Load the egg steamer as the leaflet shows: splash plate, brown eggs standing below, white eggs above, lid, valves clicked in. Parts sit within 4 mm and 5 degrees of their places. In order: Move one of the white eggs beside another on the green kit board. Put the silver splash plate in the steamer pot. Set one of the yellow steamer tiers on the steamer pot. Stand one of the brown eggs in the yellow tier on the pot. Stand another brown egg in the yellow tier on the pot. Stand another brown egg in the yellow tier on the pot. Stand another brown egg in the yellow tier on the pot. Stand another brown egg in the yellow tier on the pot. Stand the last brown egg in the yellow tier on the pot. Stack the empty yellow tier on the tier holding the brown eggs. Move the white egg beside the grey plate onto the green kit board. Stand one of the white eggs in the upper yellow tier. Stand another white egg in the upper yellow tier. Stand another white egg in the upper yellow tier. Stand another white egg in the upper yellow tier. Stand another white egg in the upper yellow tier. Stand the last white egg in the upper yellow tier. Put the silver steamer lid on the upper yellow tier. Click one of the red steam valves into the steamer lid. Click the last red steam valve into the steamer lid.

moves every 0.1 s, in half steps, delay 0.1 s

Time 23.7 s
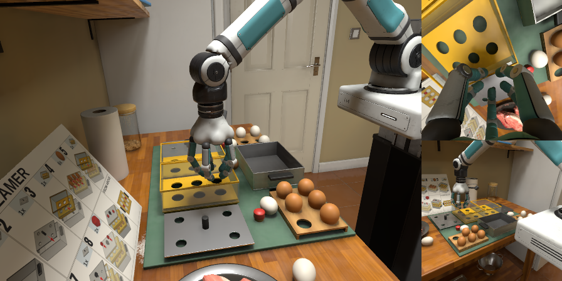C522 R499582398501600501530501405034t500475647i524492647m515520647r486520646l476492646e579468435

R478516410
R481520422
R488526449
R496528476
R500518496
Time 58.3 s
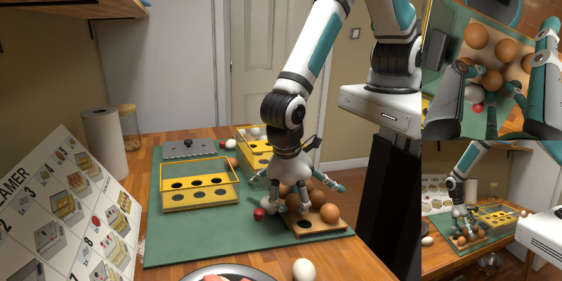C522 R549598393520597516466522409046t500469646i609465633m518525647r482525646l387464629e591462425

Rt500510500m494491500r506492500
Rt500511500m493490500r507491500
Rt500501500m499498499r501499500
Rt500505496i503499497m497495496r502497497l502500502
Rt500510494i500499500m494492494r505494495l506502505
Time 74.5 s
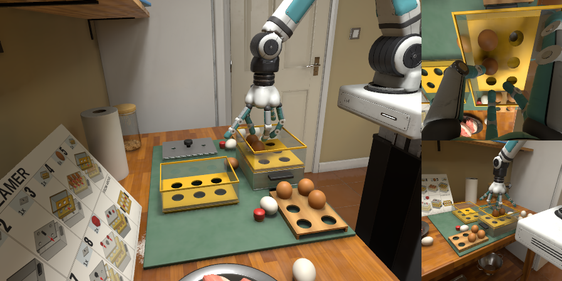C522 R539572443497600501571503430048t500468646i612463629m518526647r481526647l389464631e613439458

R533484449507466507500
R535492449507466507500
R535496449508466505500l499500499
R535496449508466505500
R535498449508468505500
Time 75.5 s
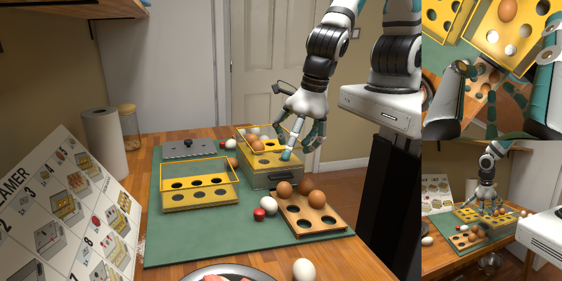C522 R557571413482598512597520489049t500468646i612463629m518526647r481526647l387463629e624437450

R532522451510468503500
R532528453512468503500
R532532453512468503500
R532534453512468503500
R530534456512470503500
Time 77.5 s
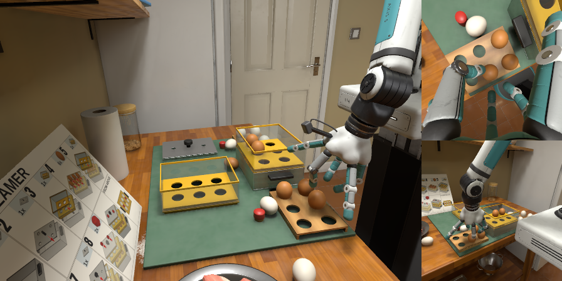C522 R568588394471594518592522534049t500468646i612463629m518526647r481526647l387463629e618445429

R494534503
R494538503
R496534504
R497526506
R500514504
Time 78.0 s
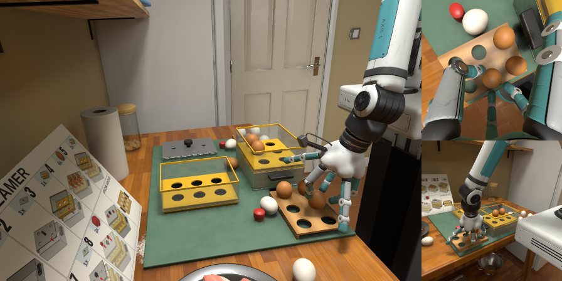C522 R566598395471594518591522535049t500468646i612463629m518526647r481526647l387463629e612450423

hold
hold
Rt500501500m499498500r501498500
Rt500505500m497495500r503495500
Rt500508500m495493500r505493500
Rt500511500m494491500r507491500
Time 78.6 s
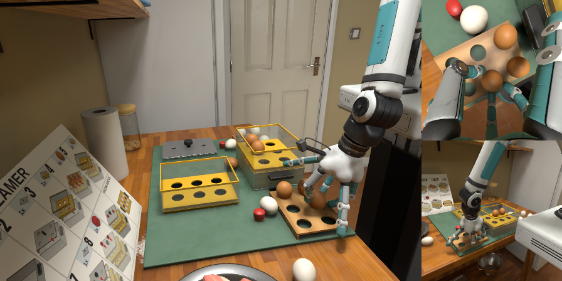C522 R566599395471594518591522535043t500470647i612463629m517524647r482524647l387463629e612450423

Rt500509500m495493500r507490500
Rt500502498m498497498r502498498l501500500
Rt500507495i497501503m496494495r504495495l503501503
Rt500511493i494502505m493491493r506492493l506502505
Rt500513494i494502505l506502505
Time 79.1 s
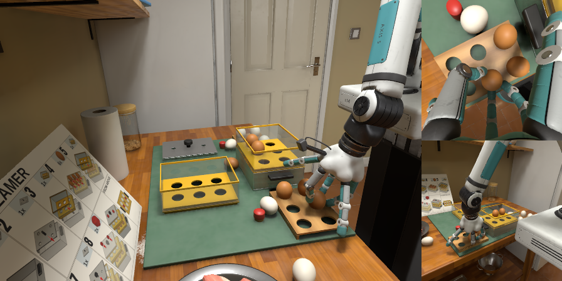C522 R566599395471594518591522535036t500473647i611464630m515521647r485520647l388464630e612450423

Rt500512495i494502505l506502505
Ri494502505m494491496l506502505
Ri494502505l506502505
Ri494502504l506502504
R500494502i494502504l506502504
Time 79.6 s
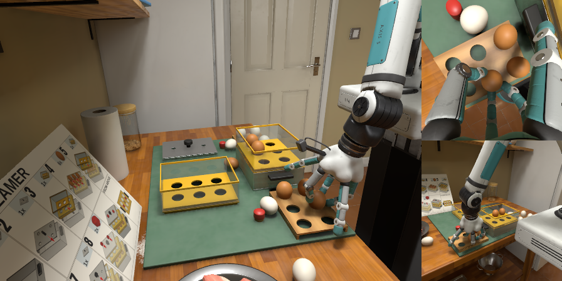C522 R566599395471594518591522535036t500474647i602467638m515521647r485520647l398467638e612450423

R500480502i495502503l506502504
R502462504i495502503l507502504
R497446516500496500500
R488432527500492500500i496501502
R476422542500490500500i496501502l503501501
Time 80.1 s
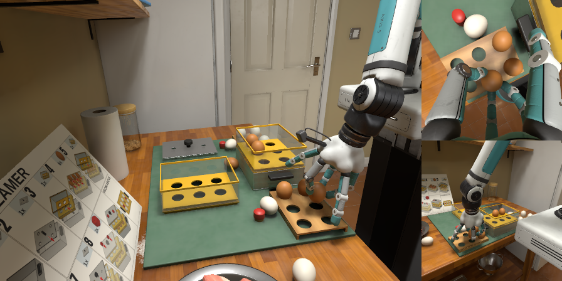C522 R565590397470594517590522537035t500474647i595469643m515521647r485520647l407470643e617443432

R467418553500488500500
R465420561500486500500i497501501r505492496l503501501
R462424565500484500500
R458436573502482500500i498501501
R453450578502482500500
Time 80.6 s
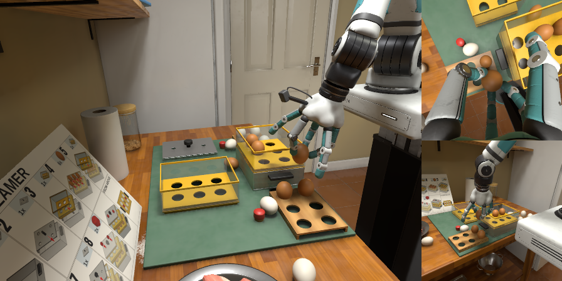C522 R555568412469594512585522548035t500474647i590471645m515521647r485520647l410471645e628435453

R449474584500482500500
R447500584500480502500
R460536565502484502500
R476562540502488500500m495490496
R488562517
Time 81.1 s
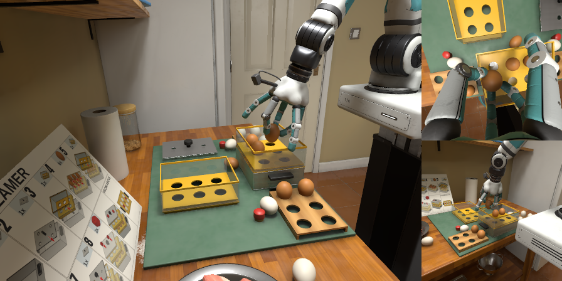C522 R542571433467594507575522562035t500474647i589471645m515521647r485520647l410471645e624436456

R495546506
R500526502
R500512502
hold
hold
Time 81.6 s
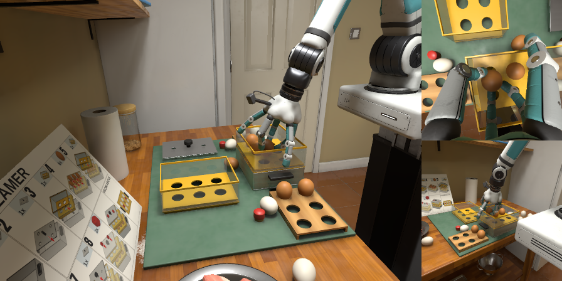C522 R541579433467594507575522563035t500474647i589471645m515521647r485520647l410471645e617438453

hold
R500508504500500502500
R498518504
R496522504
R496520502498498502500
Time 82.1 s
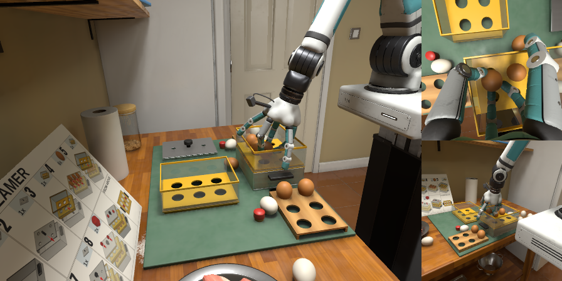C522 R540581433466594507574522563035t500474647i589471645m515521647r485520647l410471645e614439452

R500518502
R502514502t500509496m496493496r504494497
R502508502t500503499m499497499r501498499
Rt500499500m500501500r500501500
hold
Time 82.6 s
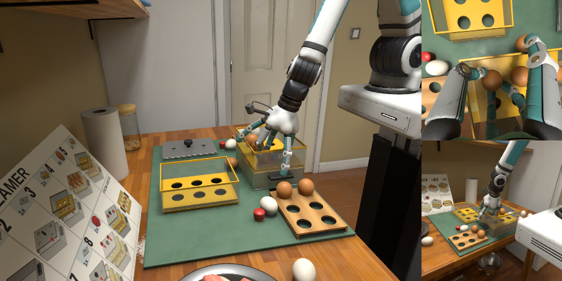C522 R540586433466594506574523563037t500473647i589471645m515521647r485521647l410471645e611440451

Rt500499500m500501500r499501500
Rm501501500
Rt500497500m502502500r498502500
Rm502502500
Ri503499499m502502500r498502500l497499499
Rt500500499i513496493l488496494
Ri514495491l487496492
Rt500501500i512496492m500500499r500501500l487496491
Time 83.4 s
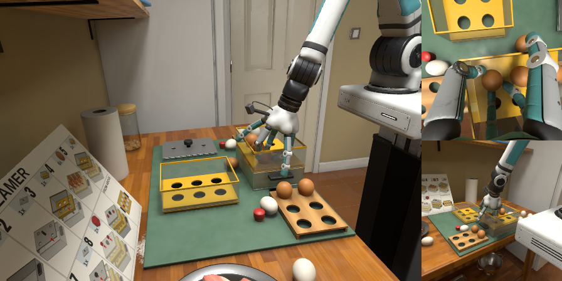C522 R540586433466594506574523563045t500469647i597469642m518525647r482524647l403469642e611440451

Ri510497492l489496491
Ri510497492l491497493
Rl493498495
R502496502l496499496
R504482502
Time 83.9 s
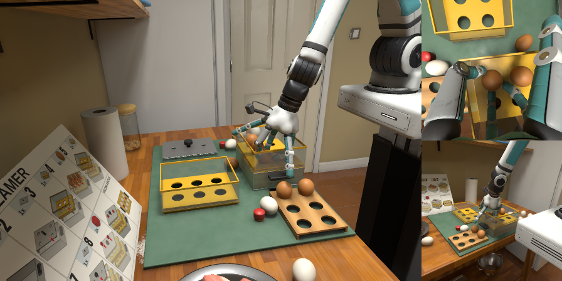C522 R540585433466594506574523564045t500470647i612464630m518524646r482524647l388464630e611440451

R508466503500502500500i501500499
R512450499498506500500
R514440495496510500500t500499500m501501500r499501500l500500501
R517442491492518499500t500498500m501502500
R519450488490526499500l499500500
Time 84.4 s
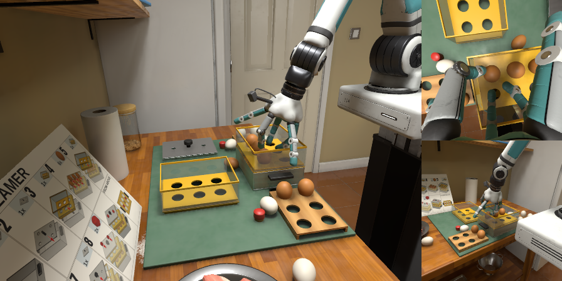C522 R542574432466594506577525558046t500469647i613464629m518525646r482525647l387463629e624436456

R521462484490532499500r499501500
R522474480488534499500
R524484480488534499500
R526490480488534499500
R528496478490534499500
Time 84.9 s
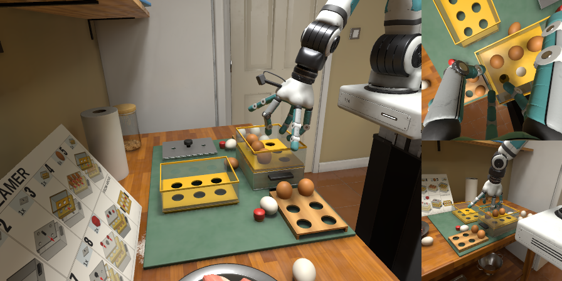C522 R548566426468595506591529529049t500468647i613464629m519526647r481526647l387464629e631434458

R528498476490532499500
R526498476488532499500
R526498478488534499500
R528500478488534499500
R528500478490534499500
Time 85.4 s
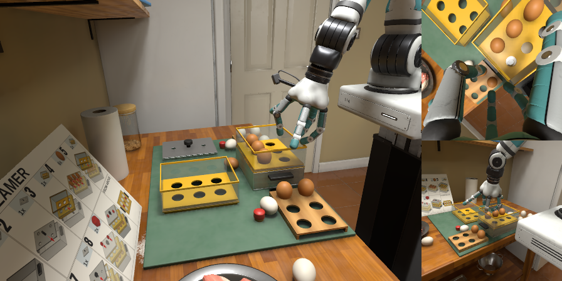C522 R556566419470595506595530495049t500468647i613464629m519526647r481526647l387464629e633434458

R528498476490532499500
R526500476488532499500
R526504480488534499500
R524510480488534499500
R521526484490532499500
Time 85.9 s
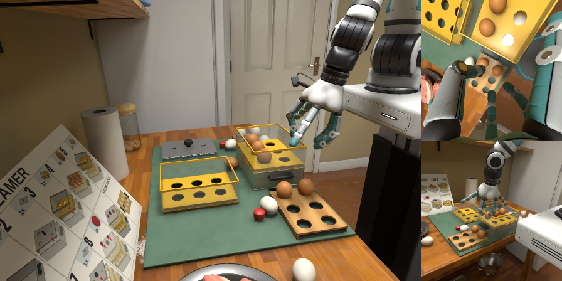C522 R563566412473596506588527461049t500468647i613464629m519526647r481526647l387464629e634434457

R515542487490532499500
R509562493490532499500
R502576500492528499500
R500564502494516499500
R498542504496506500500
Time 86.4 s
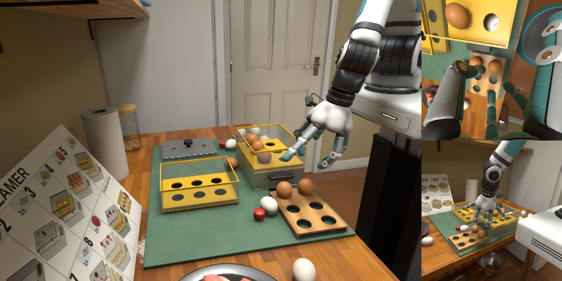C522 R566584410475597505573522436049t500468647i613464629m519526647r481526647l387464629e622438445

R500522504
R500510502500500502500
hold
hold
hold
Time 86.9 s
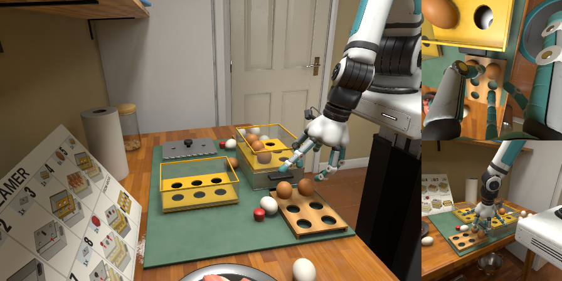C522 R565587410475597505572523435049t500468647i613464629m519526647r481526647l387464629e619439443

hold
R500512502
R498526502
R494534501
R494538501
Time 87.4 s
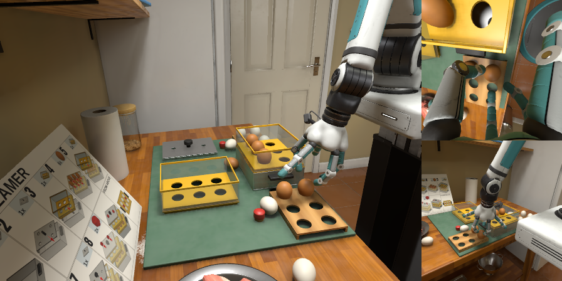C522 R565592410475597505572523435049t500468647i613464629m519526647r481526647l387464629e615442439

R496534502
R498526504
R500514504
hold
hold
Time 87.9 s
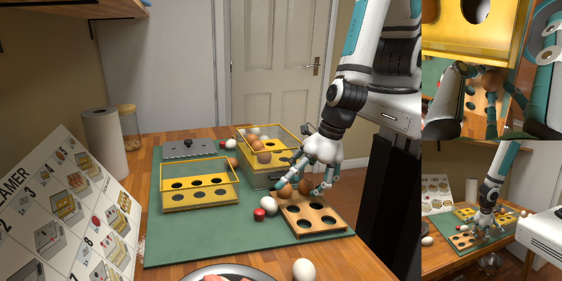C522 R564598410475597505572523435049t500468647i613464629m519526647r481526647l387464629e610445435

Rt500502500m499499500r502498500
Rt500506500m497496500r504495500
Rt500509500m495493500r506493500
Rt500511500m494491500r506491500
Rt500500499m493490500r505493500
Rt500504498m499499499r502497498
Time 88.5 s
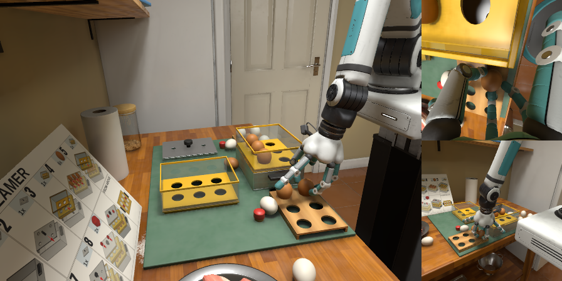C522 R564598410474597505572523435036t500474648i613464629m515521647r485521648l387464629e610445435

Rt500509496i498500502m498497497r504494496l502500501
Rt500514494i494502505m496495495r506492494l505501504
Rt500515493m494492495r507490494l508502506
Rt500514494i494502505l506502505
Ri494502505l504501503
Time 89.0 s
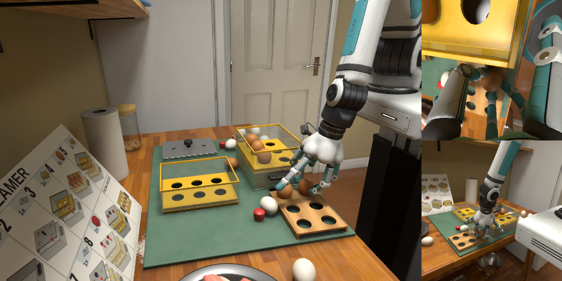C522 R564598410475597505572523435035t500475647i608465634m515521647r485521647l396466637e610445435

Ri494502505l502501501
Rt500513494i494502504
R502496502i494502504
R504482502i493502504l498499498
R504462502498502500500i493502504
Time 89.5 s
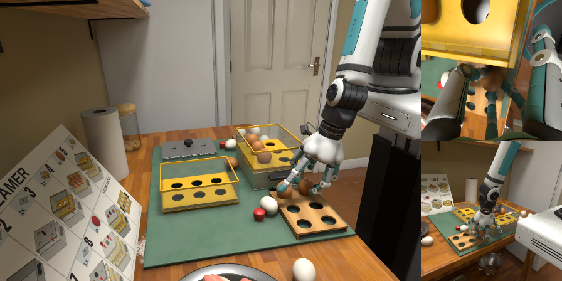C522 R564598410475597505572523435035t500475647i599468640m515521647r485521647l404469642e611444436

R502442502498504500500
R502426502500508500500i495501503l496499497
R502410502500514498500i496501502
R502402504498518496500
R497406516498526496500
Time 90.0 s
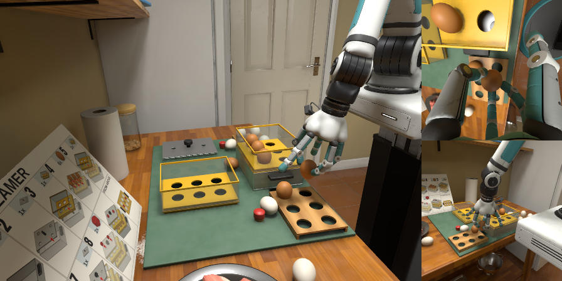C522 R564578410476597506567521429035t500475647i591470644m515521647r485521647l405469643e627436450

R491418531500532498500i498501501
R486444545500534498500
R485468555500536498500
R484486563500538498500
R482496565500536498500
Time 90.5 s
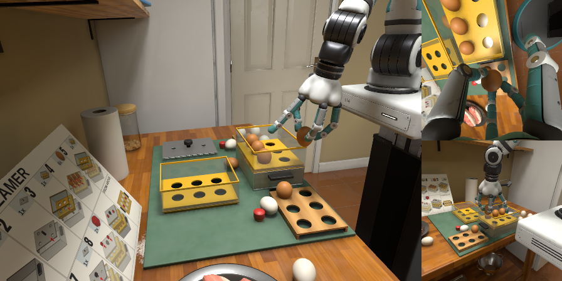C522 R561562421481597512542519411035t500475647i589471645m515521647r485521647l405469643e635434459

R482502567500536498500
R482504567502536500500
R484508565502536500500
R484512565502536500500
R482516567504536502500
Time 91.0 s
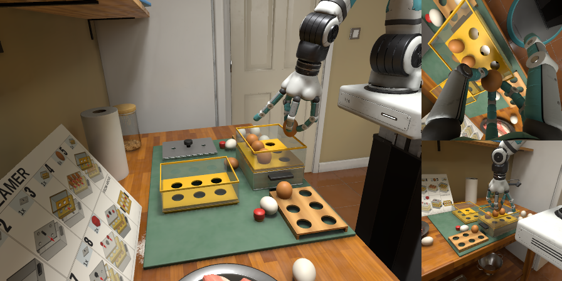C522 R557564439488598518509519402035t500475647i589471645m515521647r485521647l405469643e632434460

R484518565504534502500
R484520565504534502500
R484522565504536502500
R485524561504534502500
R485526555502530500500
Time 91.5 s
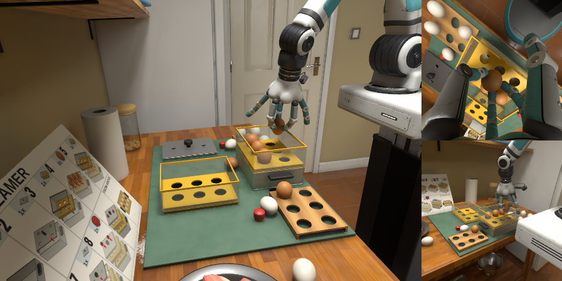C522 R552570457493597524475521405035t500475647i589471645m515521647r485521647l405469643e623436460

R491530539502520500500
R496532522502510502500
R501522508
R504510504
R502502502
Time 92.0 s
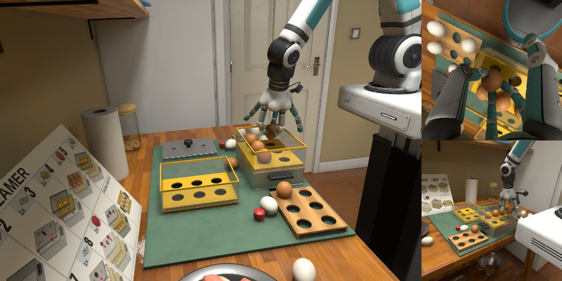C522 R550578464496597525463522410035t500475647i589471645m515521647r485521647l405469643e615438460

hold
hold
hold
R502508502
R500520504500500498500
R499524506
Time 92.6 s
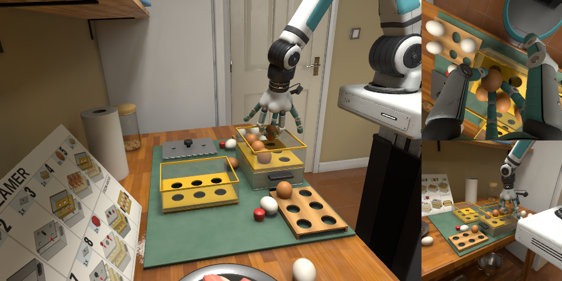C522 R550579464496597526463522410035t500475647i589471645m515521647r485521647l405469643e613439459

R500520504498500500500
R502518504
R502514504t500509496m496493497r505491496l496499497
R502508502t500503499m498498499r502497499l499500499
Rt500499500m500501500r500501500l499500500
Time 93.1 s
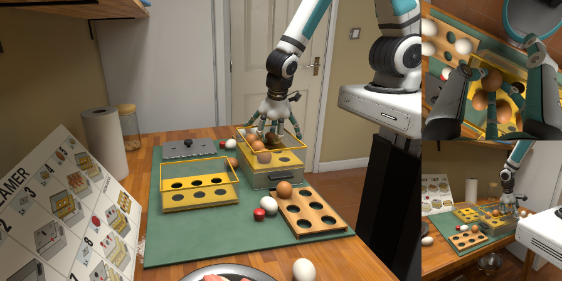C522 R550585465497597525463522410035t500474647i589471645m515521647r485521647l406470644e609440459

hold
Rm501501500r500501500
Rt500500499m501501500r499501500
Rt500497500i504499498m502503500r498503500l496499498
Rt500496500m502503500r497503500l497499498
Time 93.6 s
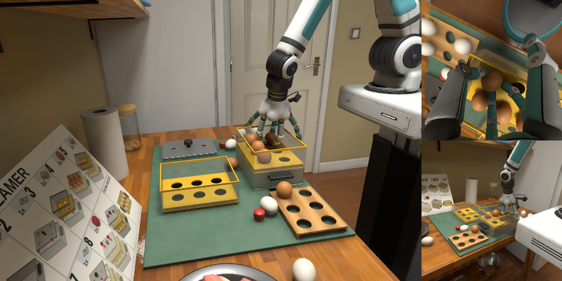C522 R550585464497597525463522410040t500472647i589471645m516523647r484523648l404469643e609440459

Rt500497500
Rt500499499i511496494m501501500r499501499l494498495
Rt500501499i513496492r500500499l491497494
Ri512496492r501499499l486495489
Ri506498495
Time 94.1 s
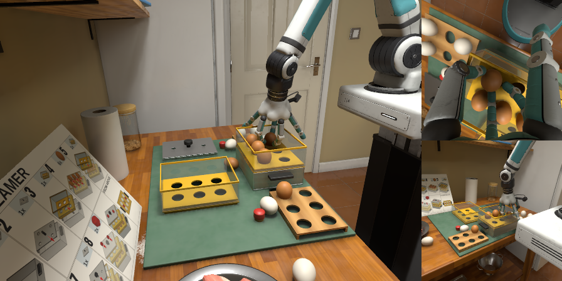C522 R550585464497597525463522410045t500470646i603467638m518525647r482525647l398467639e609440459

Ri505498496l492497494
hold
R502496502i504499497l496499496
R502482500i504499496l496499496
R502466496i504499496
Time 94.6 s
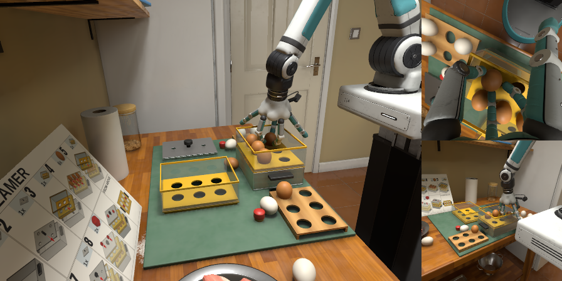C522 R550583464497597525463522410045t500470646i608465634m518525647r482525647l390464631e610440459

R503454486
R502448474502498500500t500498500i505498495m501501500r499501500
R503454446502494502500
R501462422502492502500
R502466410502492502500r499501500
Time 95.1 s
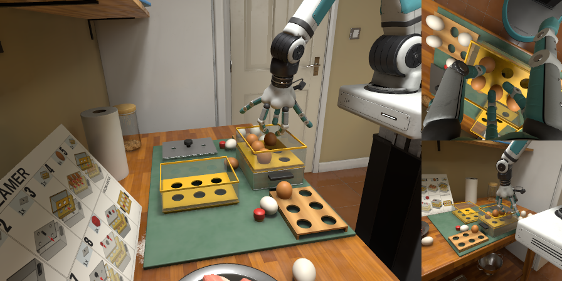C522 R550571452494596526467523409047t500468646i608465633m518526647r482525647l388464629e620437457

R502470406502494504500
R500474404502492504500i502499498
R502480404502492502500
R503492402502492502500
R500506404502492504500
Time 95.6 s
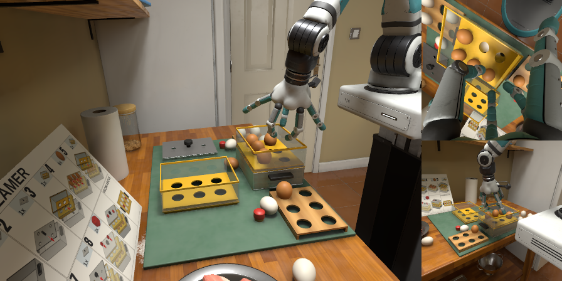C522 R550566425489595529473525407048t500468646i608465634m518526647r481526647l388464629e620438449

R499530414502492504500
R500554426502492504500
R501572444500494502500
R501574462500494502500
R499560484
